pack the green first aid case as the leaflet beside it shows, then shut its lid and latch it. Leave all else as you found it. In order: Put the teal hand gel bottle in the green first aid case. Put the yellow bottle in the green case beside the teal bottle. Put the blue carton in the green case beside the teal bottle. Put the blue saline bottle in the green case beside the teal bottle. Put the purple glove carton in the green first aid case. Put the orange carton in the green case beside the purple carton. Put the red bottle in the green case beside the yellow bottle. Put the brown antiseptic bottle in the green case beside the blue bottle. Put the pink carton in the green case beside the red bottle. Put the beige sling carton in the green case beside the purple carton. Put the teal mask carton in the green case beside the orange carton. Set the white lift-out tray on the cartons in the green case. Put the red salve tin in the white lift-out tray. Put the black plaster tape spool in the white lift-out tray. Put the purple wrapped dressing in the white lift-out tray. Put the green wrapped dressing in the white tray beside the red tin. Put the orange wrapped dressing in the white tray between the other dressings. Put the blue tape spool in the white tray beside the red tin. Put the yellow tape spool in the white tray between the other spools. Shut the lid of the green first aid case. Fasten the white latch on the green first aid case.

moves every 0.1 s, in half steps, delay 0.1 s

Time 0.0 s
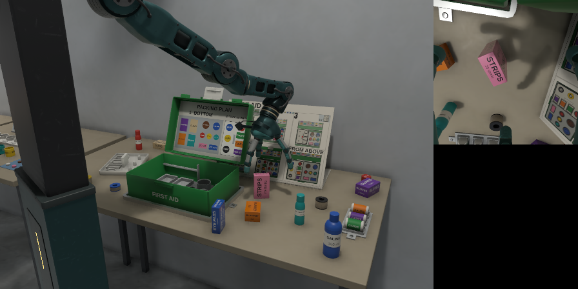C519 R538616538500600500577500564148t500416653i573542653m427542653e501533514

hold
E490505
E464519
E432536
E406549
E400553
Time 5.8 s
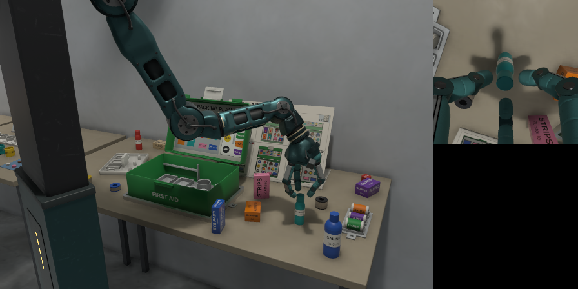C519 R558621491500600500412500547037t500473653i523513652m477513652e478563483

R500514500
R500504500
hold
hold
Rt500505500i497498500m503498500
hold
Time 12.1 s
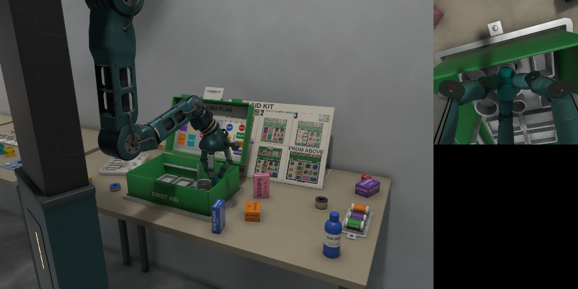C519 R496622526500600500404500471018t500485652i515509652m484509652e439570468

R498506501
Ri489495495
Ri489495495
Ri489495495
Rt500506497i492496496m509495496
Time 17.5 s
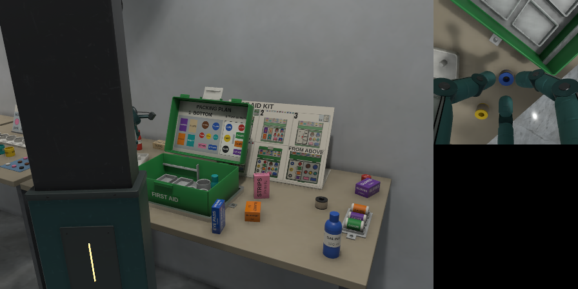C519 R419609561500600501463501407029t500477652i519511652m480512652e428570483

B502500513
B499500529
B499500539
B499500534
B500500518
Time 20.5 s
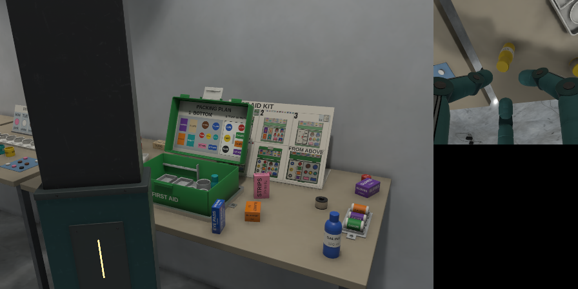C519 R351607606482598504525509404037t500473653i523513652m477513652e400555530

R488532512502498505500
R499522502501500503500
hold
hold
hold
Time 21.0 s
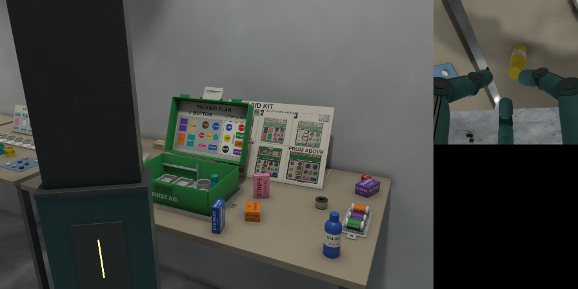C519 R349611608480598505526510404037t500473653i523513652m477513652e399554531

R502520490
R503540484
R503550484
R501544494
R501538498
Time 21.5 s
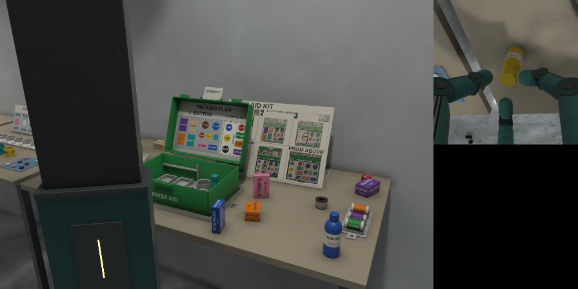C519 R350620605480598505526510404037t500473653i523513652m477513652e400555530

R499528502
R499516502
hold
hold
hold
Rt500505500i497498500m504498500
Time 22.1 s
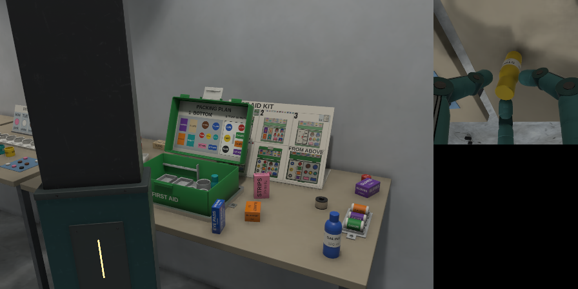C519 R350624605480598505526510404037t500473653i523513652m477513652e399554530

hold
Rt500505500m504498500
Rt500505500i497498500m504498500
Rt500505500i497498500m504498500
Rt500505500i497498500m504498500
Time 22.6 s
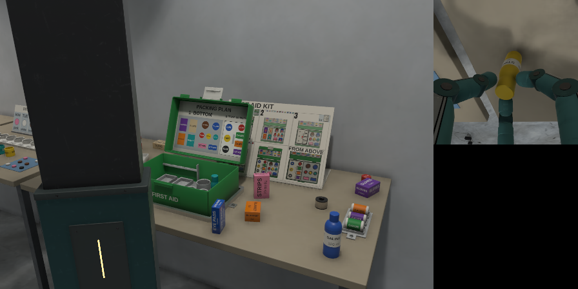C519 R350624605480598505526510404025t500481653i519511652m482510652e399554530

Rt500505500i497498500m504498500
Rt500505500i496498500m504497500
Rt500502499i498499499m503498499
Rt500507496i492495496m509495495
Rt500511493i486492492m515491491
Rt500513493i484491491m516491490
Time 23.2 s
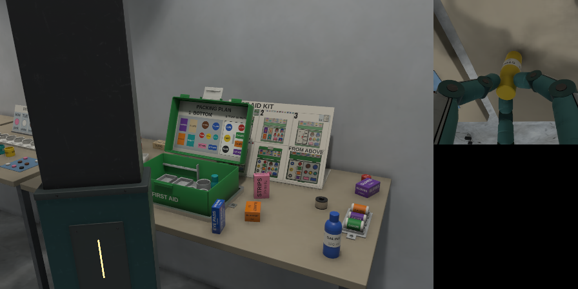C519 R350624605480598505526510404018t500484652i517510652m485509652e399554530

hold
hold
R500482500
R502464501
R513450500500504500500
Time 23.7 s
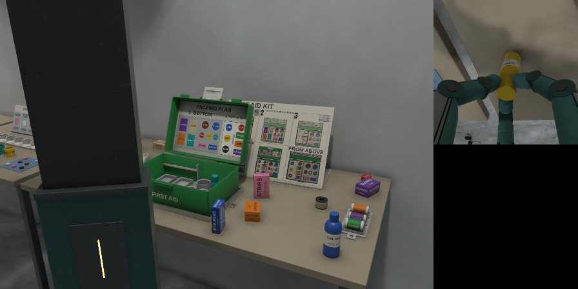C519 R350620605480598505526511404017t500485652i516509652m485508652e400555530

R529448500500510500500
R558452499498518499500
R587460499497528501500
R610470497496536500500
R622476496496542500500
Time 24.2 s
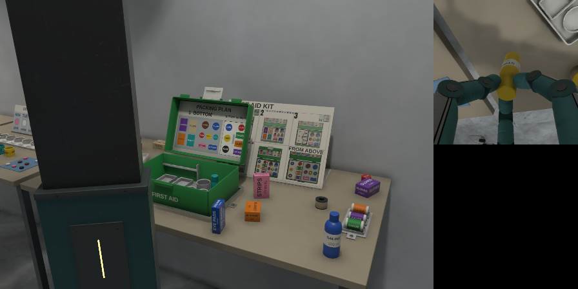C519 R367609605481598508507509401017t500485652i516509652m485508652e408560524

R626480491496544498500
R626482487498546499500
R624482481498546499500
R625482479498546499500
R623480474496542498500
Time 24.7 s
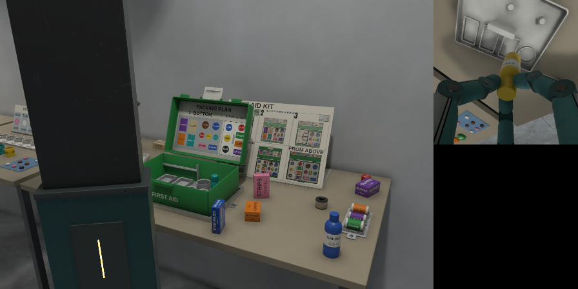C519 R399604602484598513467508406017t500485652i516509652m485508652e418566515

R622478467496538498500
R619476459496532498500
R615474453496528498500
R612474445496534500500
R609476439496544500500
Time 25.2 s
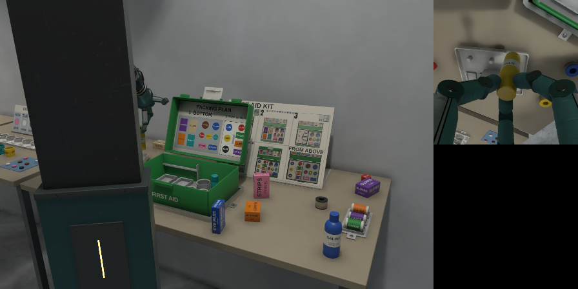C519 R430598591489598515440505420017t500485652i516509652m485508652e425568507

R605480432496554498500
R600484428497562496500
R594488423497566496500
R590490417497568496500
R586490412497568496500
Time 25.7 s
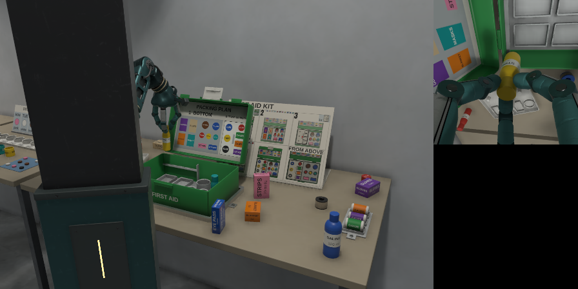C519 R456594571498599517407504464017t500485652i516509652m485508652e428570499

R580492410497568496500
R576494405497568496500
R573494402497568496500
R570496398498566499500
R562502401498562499500t500511495m516492491
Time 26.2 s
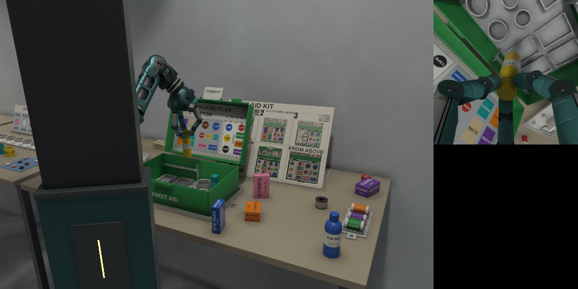C519 R476592546509599514403505523017t500485652i516509652m485508652e428570492

R550514418496550498500
R537526440497538496500
R521546466496522498500
R506562487498508499500
R501566498
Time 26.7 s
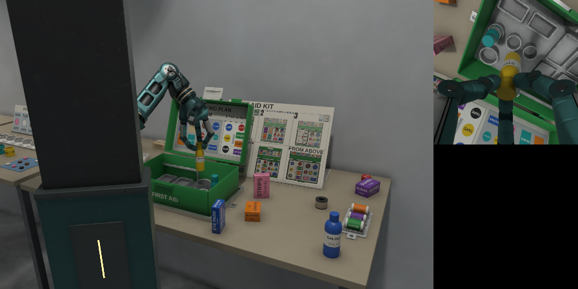C519 R484600532513599509413506550017t500485652i516509652m485508652e425571487

R500560500m516492491
R500548500m516492491
R500536500m516492491
R499520502i484491491m516492491
Rm516492491
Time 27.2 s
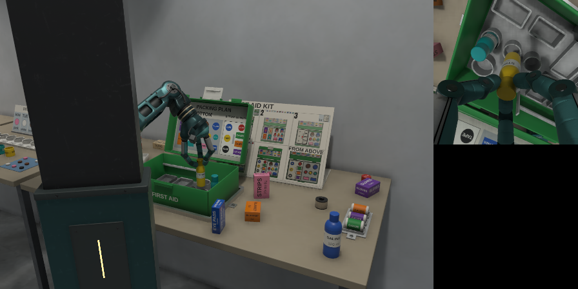C519 R484612532513599509413507549017t500485652i516509652m485508652e423570484

Rm516492491
Rm516492491
Rm516492491
R504500497498498499500m516492491
R506504496496498498500m516492491
R506514496m516493491
